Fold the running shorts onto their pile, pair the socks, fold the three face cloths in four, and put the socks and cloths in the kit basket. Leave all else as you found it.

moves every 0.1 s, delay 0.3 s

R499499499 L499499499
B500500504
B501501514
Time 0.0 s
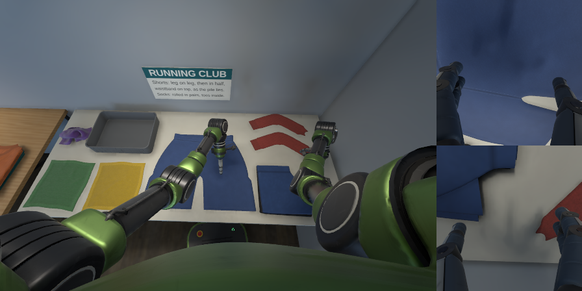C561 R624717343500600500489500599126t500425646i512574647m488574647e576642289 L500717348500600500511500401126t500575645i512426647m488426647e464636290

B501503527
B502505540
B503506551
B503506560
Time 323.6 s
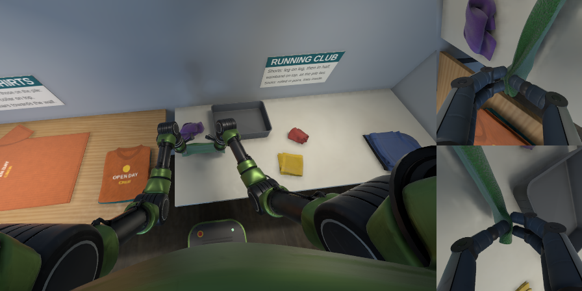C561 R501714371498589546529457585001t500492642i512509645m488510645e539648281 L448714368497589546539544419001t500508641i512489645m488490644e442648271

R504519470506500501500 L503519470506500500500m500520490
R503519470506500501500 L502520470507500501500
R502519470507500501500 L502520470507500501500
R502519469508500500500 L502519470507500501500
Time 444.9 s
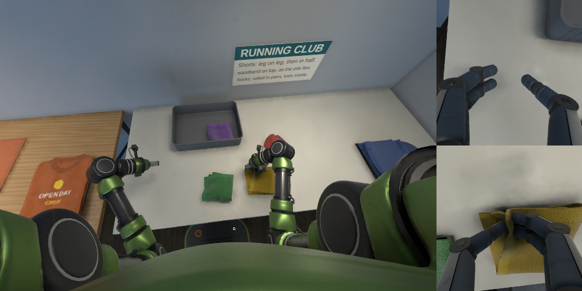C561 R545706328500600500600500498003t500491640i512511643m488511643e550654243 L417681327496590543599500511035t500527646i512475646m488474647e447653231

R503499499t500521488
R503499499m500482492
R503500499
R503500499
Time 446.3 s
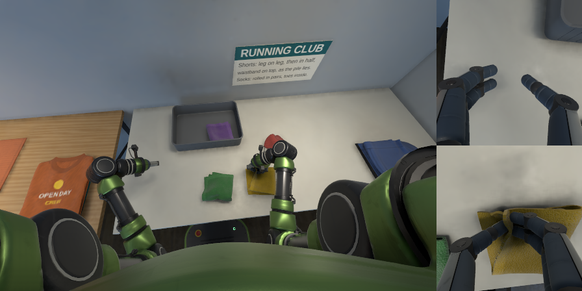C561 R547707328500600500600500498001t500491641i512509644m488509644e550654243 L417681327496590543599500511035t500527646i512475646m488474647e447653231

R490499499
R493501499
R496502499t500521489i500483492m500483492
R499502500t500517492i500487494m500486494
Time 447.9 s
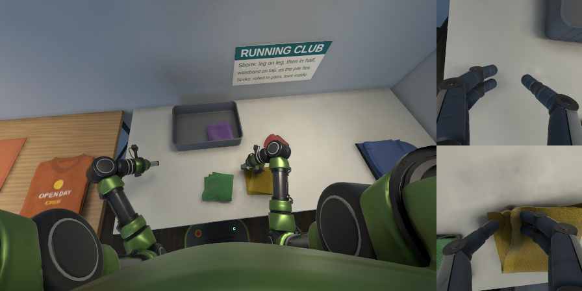C561 R541706328500600500600500498032t500476646i512525647m488525646e550654242 L417681327496590543599500511035t500527646i512475646m488474647e447653231

R501487494503500501500t500495500i500504500m500507500
R502485494504501501500i500498500m500499500
R501484494504501500500t500496500i500498500m500498500
R501485495504501500500i500498500m500497500
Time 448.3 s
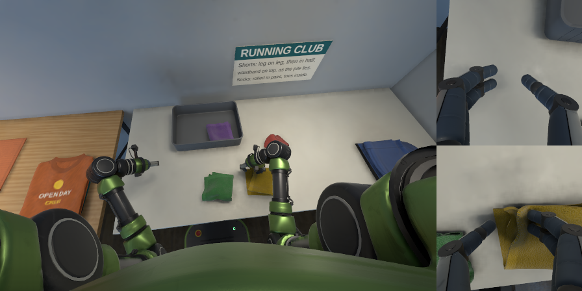C561 R541704328500600503600500498047t500471645i512535646m488535647e550653240 L417681327496590543599500511035t500527646i512475646m488474647e447653231

R501486495503501500500m500498500
R501490496
R501494497501500501500
hold
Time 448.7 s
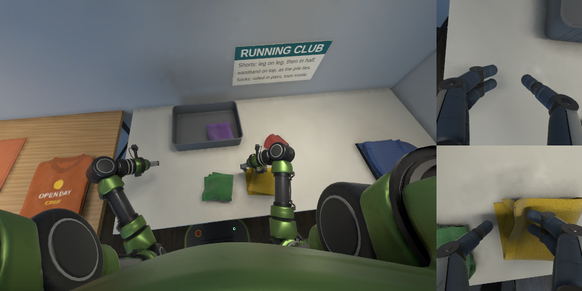C561 R541699326500600507600501497050t500467645i512534646m488535647e550653237 L417681327496590543599500511035t500527646i512475646m488474647e447653231

hold
hold
R503500497t500498500i500501500m500501500
R506500495t500496500i500504500m500503500
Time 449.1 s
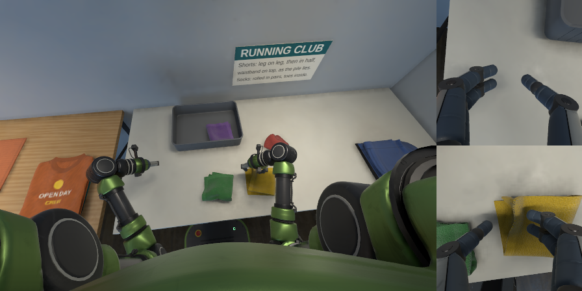C561 R541696325499600508600502496050t500466645i512533646m488534647e549653235 L417681327496590543599500511035t500527646i512475646m488474647e447653231

R510501493500501500500t500496500
R512501491t500496500i500504500m500504500
R514502490499502499500t500496500i500504500m500504500
R515502489t500496500m500504500
R515503489499501499500t500495500i500504500m500505500
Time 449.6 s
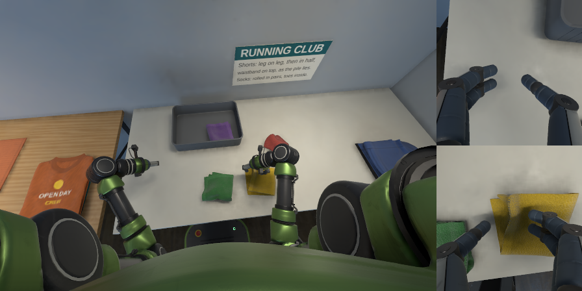C561 R543697324499600508600502496056t500463645i512536646m488536647e549652234 L417681327496590543599500511035t500527646i512475646m488474647e447653231

R515506488498501500500i500504500
R515511488497501499500t500497500i500504500m500504500
R515515489496501499500t500498500
R511518492496501498500
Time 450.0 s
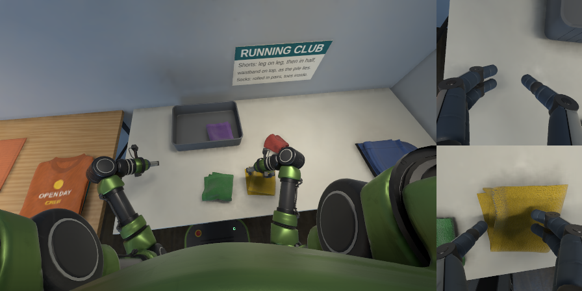C561 R549698320499600507600501494065t500458645i512540646m488541647e547652232 L417681327496590543599500511035t500527646i512475646m488474647e447653231

R507519495496501498500
R504517497497500497500
R502514498
R500508498499500499500
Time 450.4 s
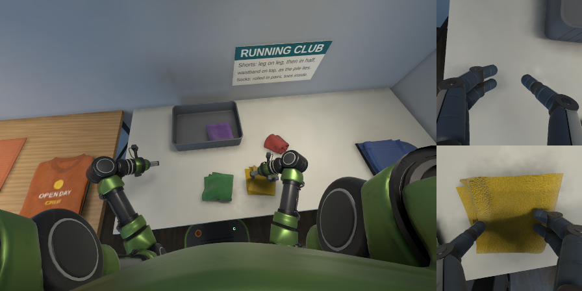C561 R553703317501600503600500493070t500456645i512543646m488543647e545652232 L417681327496590543599500511035t500527646i512475646m488474647e447653231

hold
hold
hold
Rt500504500i500497500m500498500
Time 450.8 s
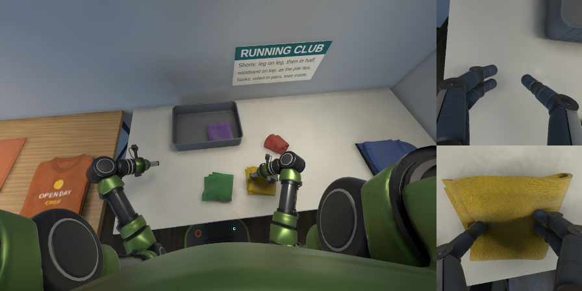C561 R554707317503600501600497493071t500456645i512543646m488543647e546652232 L417681327496590543599500511035t500527646i512475646m488474647e447653231

R501503498t500510499i500492500m500493499
Rt500516498i500488499m500488499
Rt500516498i500488499m500487499
Rt500512499i500489499m500489499
R500503499t500506500i500493500m500493500
Rt500502500i500496500m500496500
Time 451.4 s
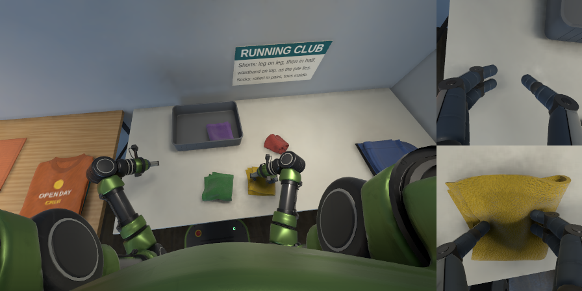C561 R554707316503600500600497493059t500463644i512538646m488539646e546652233 L417681327496590543599500511035t500527646i512475646m488474647e447653231

Rt500496501i500502501m500501501
Rt500491502i500506501m500505501
Rt500490502i500507501m500506501
Rt500490502i500508501m500507501
Rt500491501i500507501m500507501
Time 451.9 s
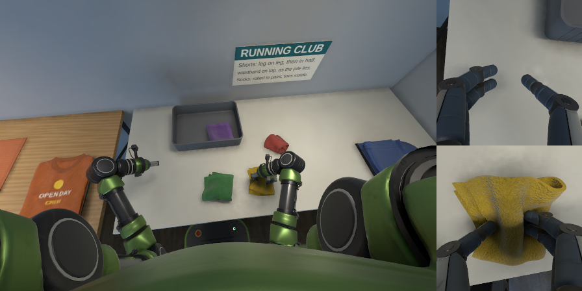C561 R554707316503600500600497493040t500472643i512529645m488530645e546652233 L417681327496590543599500511035t500527646i512475646m488474647e447653231

Rt500492501i500506501m500506501
hold
Rt500503500i500498500m500498500
Rt500512498i500491499m500491499
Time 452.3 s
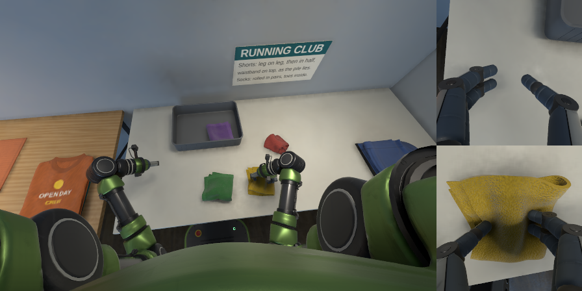C561 R554707317503600500600497493054t500464645i512536646m488535646e546652233 L417681327496590543599500511035t500527646i512475646m488474647e447653231

Rt500522495i500483497m500483497
Rt500526493i500480496m500480496
Rt500519495i500484497m500483497
Rt500508499i500491499m500490499
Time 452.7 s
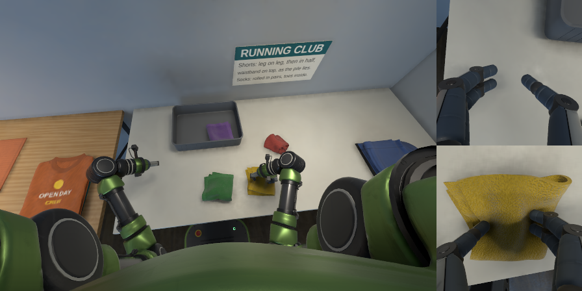C561 R554707317503600500600497493055t500464645i512536646m488536646e546652233 L417681327496590543599500511035t500527646i512475646m488474647e447653231

Rt500503501i500495500m500494500
Rt500499502i500499501m500498501
Rt500492503i500504502m500504501
Rt500487503i500508502m500508501
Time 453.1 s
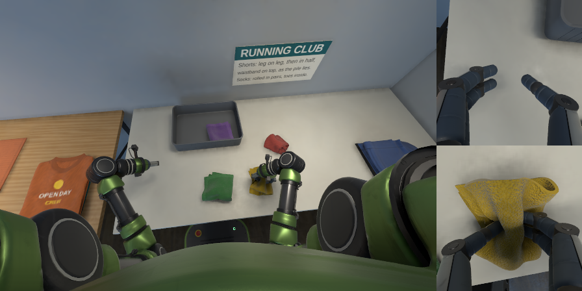C561 R554707316503600500600497493022t500482642i512521644m488521645e546652232 L417681327496590543599500511035t500527646i512475646m488474647e447653231

Rt500487503i500509502m500509502
Rt500488502i500509501m500509501
Rt500491502i500507501m500507501
Rt500492502i500506501m500506501
Rt500497501i500502501m500503501
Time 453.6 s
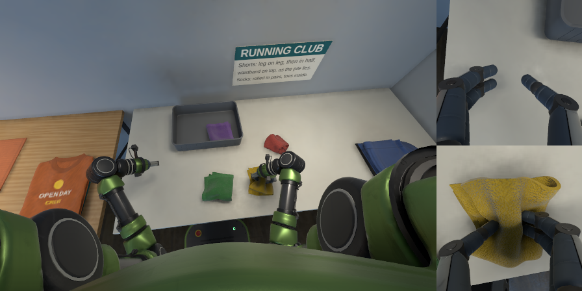C561 R554707316503600500600497493035t500474644i512526646m488526646e546652233 L417681327496590543599500511035t500527646i512475646m488474647e447653231

Rt500508498i500494499m500494499
Rt500518495i500486497m500486497
Rt500526491i500479495m500479495
Rt500524491i500480494m500480494
